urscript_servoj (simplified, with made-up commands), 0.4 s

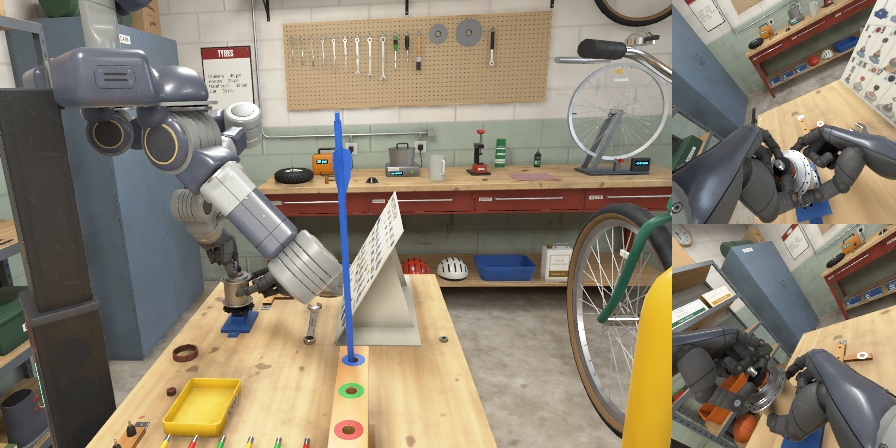R joints 60 47 -119 79 136 -64 -36, 263 -21 957, -80 52 -29, 54 84 0, 33, tips 15 14 124, 15 80 125, 6 45 63, -10 43 56, -22 42 51. L joints -29 89 -122 107 78 -100 -160, 252 -13 992, 18 -11 -98, -56 -83 -1, 12, tips 18 -29 106, 18 -65 107, 6 -45 62, -10 -43 56, -22 -42 50. Torso joints 712. Base. Camera -221 -1005 1393, 60 76 -26, 78 -63 -3
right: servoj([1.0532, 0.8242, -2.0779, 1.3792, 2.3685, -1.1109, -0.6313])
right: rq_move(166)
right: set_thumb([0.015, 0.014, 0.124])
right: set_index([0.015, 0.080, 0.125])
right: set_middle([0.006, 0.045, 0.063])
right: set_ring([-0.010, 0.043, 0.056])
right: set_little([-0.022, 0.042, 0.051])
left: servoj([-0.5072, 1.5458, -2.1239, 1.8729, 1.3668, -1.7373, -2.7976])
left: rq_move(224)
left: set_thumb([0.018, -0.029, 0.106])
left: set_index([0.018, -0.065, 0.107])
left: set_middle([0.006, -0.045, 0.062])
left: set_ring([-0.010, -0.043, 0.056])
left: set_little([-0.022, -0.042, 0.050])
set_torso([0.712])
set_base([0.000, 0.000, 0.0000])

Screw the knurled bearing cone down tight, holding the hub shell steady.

right: servoj([1.0552, 0.8235, -2.0807, 1.3819, 2.3666, -1.1091, -0.6315])
right: rq_move(205)
right: set_thumb([0.016, 0.043, 0.118])
right: set_index([0.018, 0.050, 0.118])
right: set_ring([-0.011, 0.043, 0.055])
left: servoj([-0.5079, 1.5422, -2.1200, 1.8663, 1.3763, -1.7402, -2.7869])
left: rq_move(234)
left: set_thumb([0.017, -0.030, 0.105])
left: set_index([0.018, -0.063, 0.106])
left: set_middle([0.006, -0.045, 0.063])
left: set_little([-0.021, -0.042, 0.051])
set_base([0.000, 0.000, 0.0003])
